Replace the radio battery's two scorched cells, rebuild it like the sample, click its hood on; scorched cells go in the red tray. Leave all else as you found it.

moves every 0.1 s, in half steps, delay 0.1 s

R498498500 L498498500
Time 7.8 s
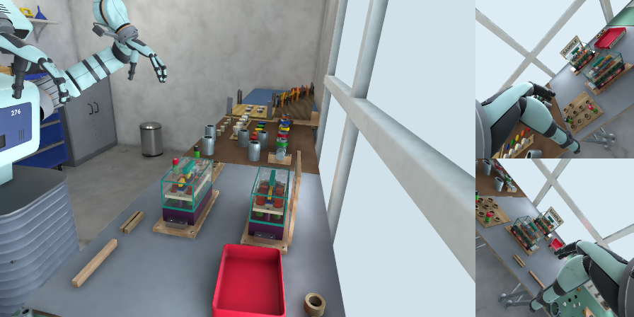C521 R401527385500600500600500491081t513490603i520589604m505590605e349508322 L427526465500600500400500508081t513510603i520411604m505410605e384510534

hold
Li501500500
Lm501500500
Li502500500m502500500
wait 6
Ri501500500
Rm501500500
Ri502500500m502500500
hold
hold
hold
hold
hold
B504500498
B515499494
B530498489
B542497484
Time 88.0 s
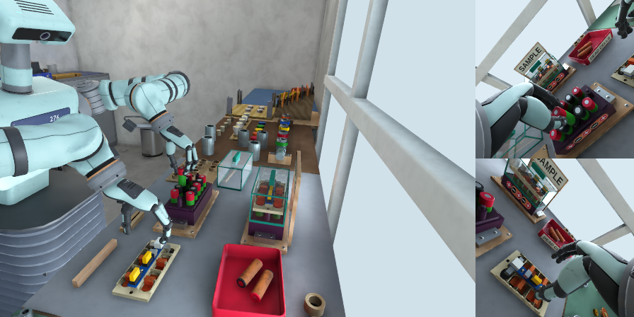C521 R458585355500600500598500482067t513500605i520579606m505580606e382535306 L464577411501600496402502518013t513474605i520449606m506448605e443533493

R498536500i500506499 L497526503
R499522502i500503499m500503500 L499530502
R499512502 L499530502
L499522502
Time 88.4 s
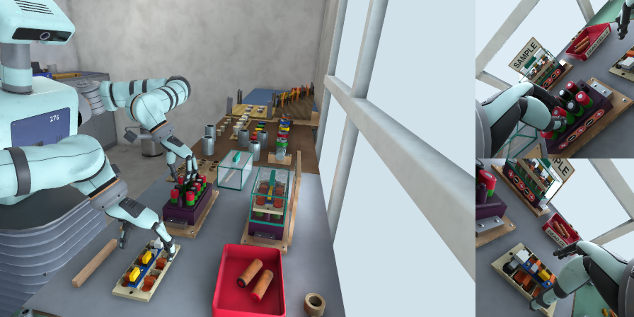C521 R458593355500600500598500482081t513490603i520587605m505590605e382540306 L464584411501600496402502518013t513474605i520449606m506448605e444538493

L499514502
hold
hold
L499498502
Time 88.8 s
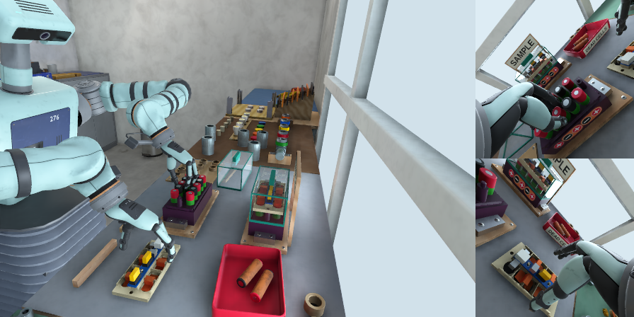C521 R458593355500600500598500482081t513490603i520588605m505590605e382540306 L464586412501600496402502518013t513474605i520449606m506448605e444539493

hold
hold
hold
hold
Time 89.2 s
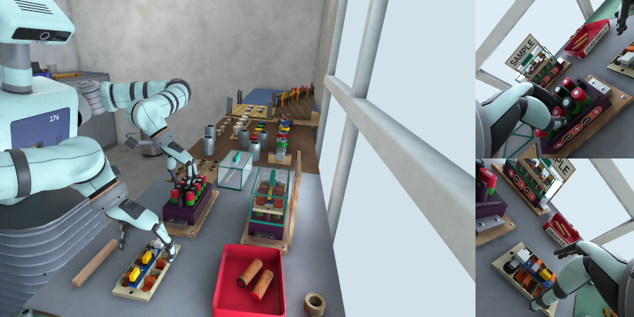C521 R458593355500600500598500482081t513490603i520588605m505590605e382540306 L464586412501600496402502518013t513474605i520449606m506448605e444539493

hold
hold
hold
hold
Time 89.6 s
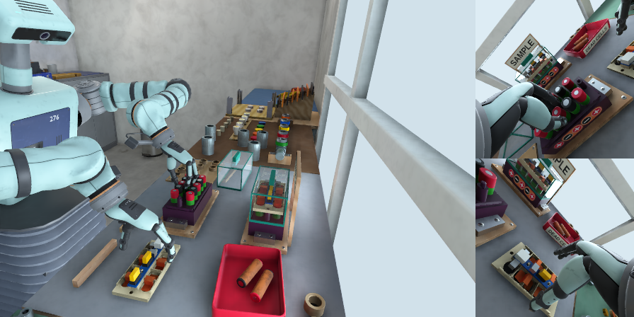C521 R458593355500600500598500482081t513490603i520588605m505590605e382540306 L464586412501600496402502518013t513474605i520449606m506448605e444539493

hold
hold
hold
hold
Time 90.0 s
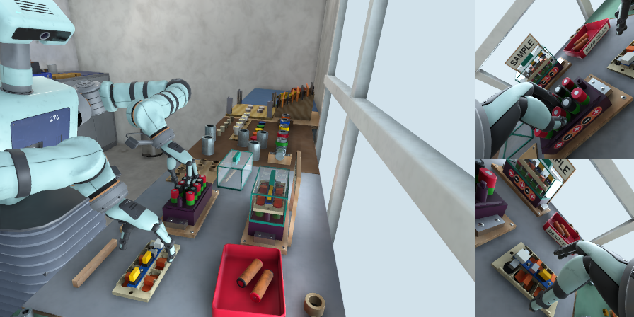C521 R458593355500600500598500482081t513490603i520588605m505590605e382540306 L464586412501600496402502518013t513474605i520449606m506448605e444539493

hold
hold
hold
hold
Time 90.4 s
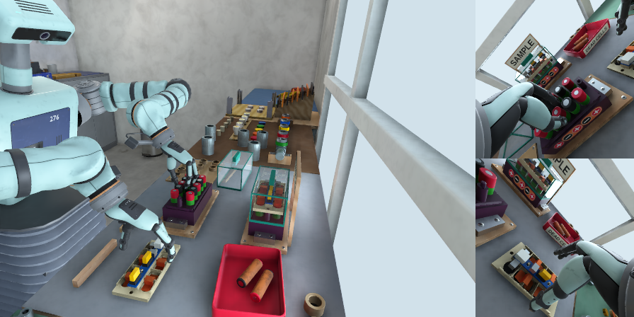C521 R458593355500600500598500482081t513490603i520588605m505590605e382540306 L464586412501600496402502518013t513474605i520449606m506448605e444539493

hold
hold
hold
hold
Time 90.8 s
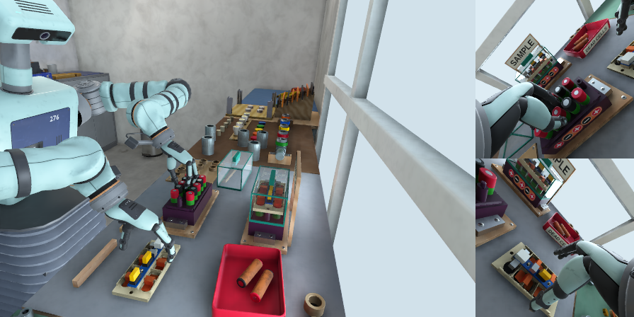C521 R458593355500600500598500482081t513490603i520588605m505590605e382540306 L464586412501600496402502518013t513474605i520449606m506448605e444539493

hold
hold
Lt503485495i498510496m499505498
hold
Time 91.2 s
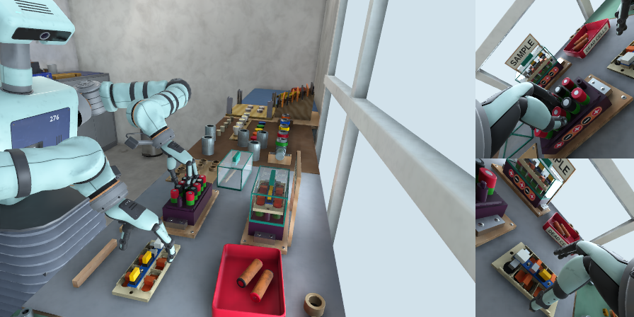C521 R458593355500600500598500482081t513490603i520588605m505590605e382540306 L464586412501600496402502518013t513474605i520449606m505448605e444539493

hold
hold
hold
hold
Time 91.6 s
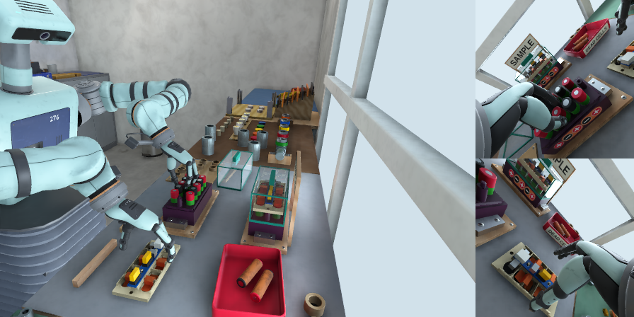C521 R458593355500600500598500482081t513490603i520588605m505590605e382540306 L464586412501600496402502518013t513474605i520449606m505448605e444539493

hold
hold
hold
hold
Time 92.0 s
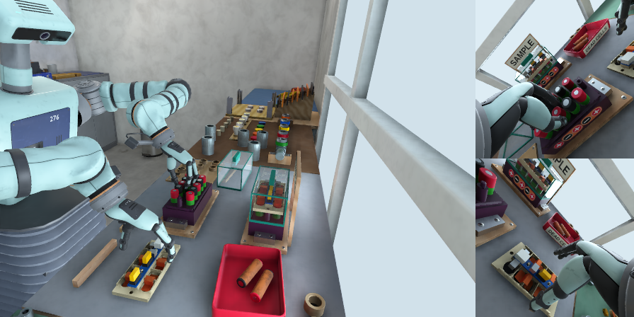C521 R458593355500600500598500482081t513490603i520588605m505590605e382540306 L464586412501600496402502518013t513474605i520449606m505448605e444539493

hold
hold
hold
hold
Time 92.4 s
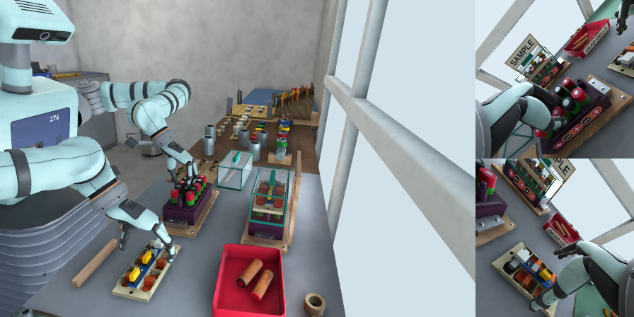C521 R458593355500600500598500482081t513490603i520588605m505590605e382540306 L464586412501600496402502518013t513474605i520449606m505448605e444539493

hold
hold
hold
Lt501485496m500504499
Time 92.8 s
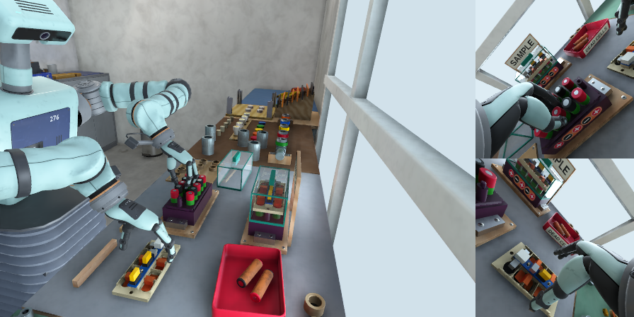C521 R458593355500600500598500482081t513490603i520588605m505590605e382540306 L464586412501600496402502518013t513474605i520449606m505448605e444539493

hold
hold
hold
hold
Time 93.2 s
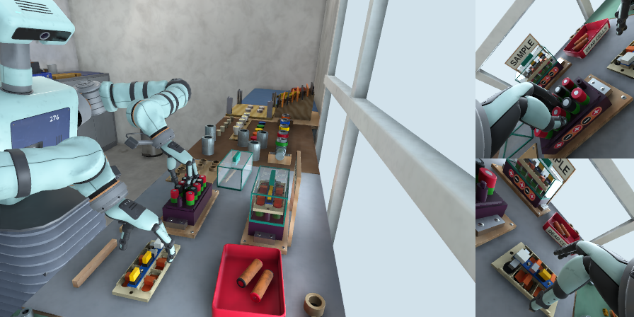C521 R458593355500600500598500482081t513490603i520588605m505590605e382540306 L464586412501600496402502518013t512474605i520449606m505448605e444539493

hold
hold
hold
hold
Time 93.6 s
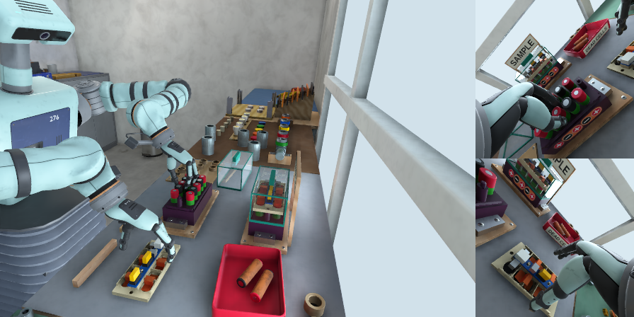C521 R458593355500600500598500482081t513490603i520588605m505590605e382540306 L464586412501600496402502518013t512474605i520449606m505448605e444539493

hold
hold
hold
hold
